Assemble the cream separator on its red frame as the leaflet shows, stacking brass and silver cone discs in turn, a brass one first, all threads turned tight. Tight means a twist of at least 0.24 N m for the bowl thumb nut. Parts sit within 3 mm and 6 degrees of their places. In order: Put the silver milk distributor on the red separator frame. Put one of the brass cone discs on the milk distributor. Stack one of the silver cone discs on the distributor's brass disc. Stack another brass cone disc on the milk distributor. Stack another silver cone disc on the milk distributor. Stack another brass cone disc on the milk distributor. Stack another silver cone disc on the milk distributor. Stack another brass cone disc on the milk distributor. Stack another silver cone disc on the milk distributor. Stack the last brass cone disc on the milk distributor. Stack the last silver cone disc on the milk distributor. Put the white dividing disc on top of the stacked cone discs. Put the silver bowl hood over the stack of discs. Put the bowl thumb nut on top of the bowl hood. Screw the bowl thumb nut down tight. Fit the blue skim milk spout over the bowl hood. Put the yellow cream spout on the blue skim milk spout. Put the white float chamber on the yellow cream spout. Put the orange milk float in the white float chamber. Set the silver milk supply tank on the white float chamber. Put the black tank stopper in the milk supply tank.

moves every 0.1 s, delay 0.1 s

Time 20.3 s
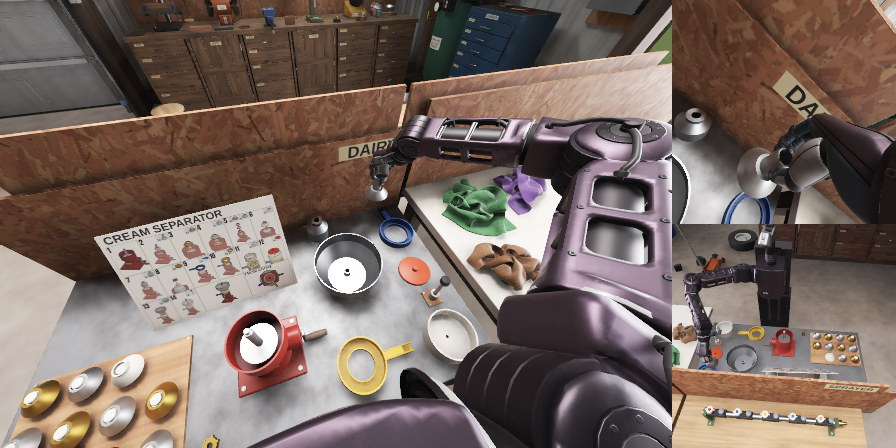C550 R536599376500600500463500593018t513524604i520555606m506555605r492535547l482535542e588541305 E482550

R532479515500484500500
R524489515500487500500
R514497510500492500500
R505499504
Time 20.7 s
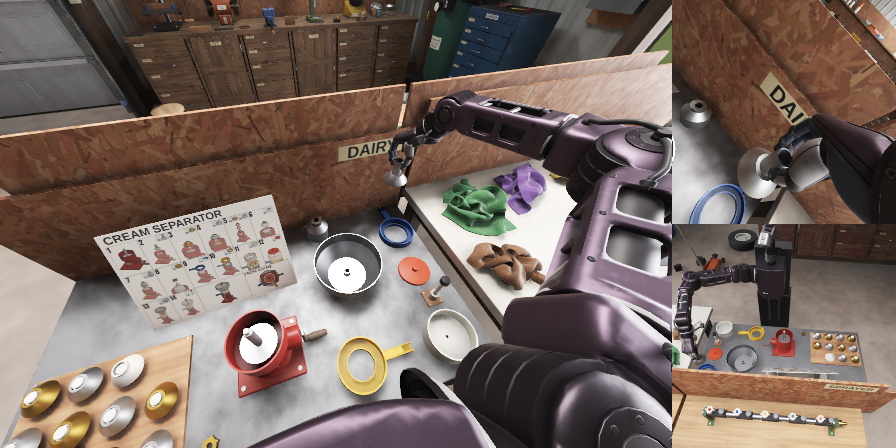C550 R547593382499600500447500585018t513524604i520555606m506555605r492535547l482535542e589543303 E482550

R501499500501499499500
Rt503514496r499501500
hold
hold
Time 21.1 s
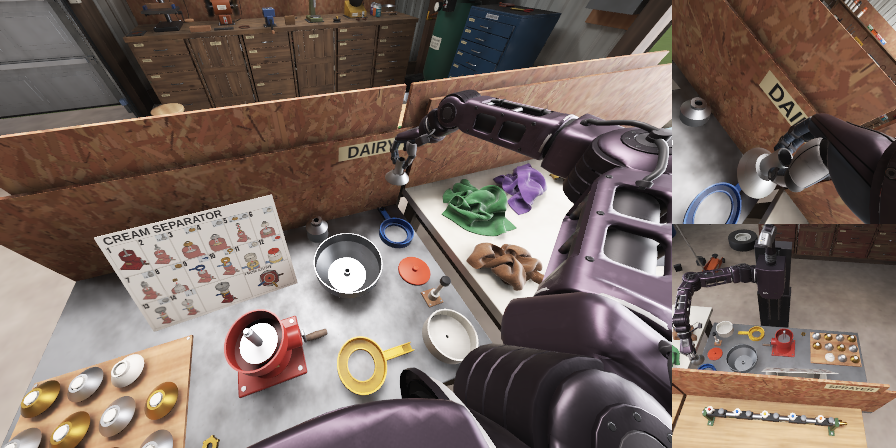C550 R547593382500600500446500584018t513524604i520555606m506554605r491536547l482535542e589543304 E482550

hold
B499503499
B496509498
B493516496
